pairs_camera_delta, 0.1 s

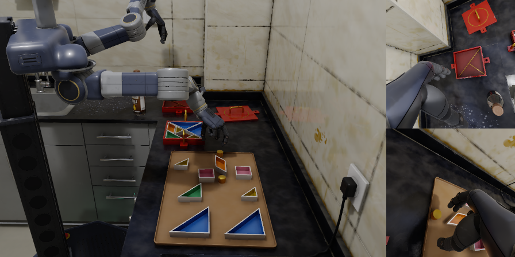R 81 47 1259, -3 90 44, 93 19 -32, 66, tips 15 6 125, 24 87 125, 6 87 125, -10 40 66, -21 39 60. L -203 -459 1591, -35 90 27, -84 -17 -51, 96, tips 15 12 123, 21 -106 124, 4 -106 125, -13 -107 122, -28 -104 102. Base. Camera 684, 0 -89 -45

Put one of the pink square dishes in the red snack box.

R: position x=+36 y=+20 z=-40 rotation rx=+0.3 ry=-5.4 rz=-3.7 grip=-1 thumb thumb_x=+0 thumb_y=+0 thumb_z=+0 index index_x=+0 index_y=+0 index_z=+0 middle middle_x=+0 middle_y=+0 middle_z=+0 ring ring_x=+0 ring_y=+0 ring_z=+0 little little_x=+0 little_y=+0 little_z=+0 | L: position x=+0 y=+0 z=+0 rotation rx=+0.1 ry=+0.0 rz=+0.0 | base forward=+0 left=+0 turn_left=+0.0
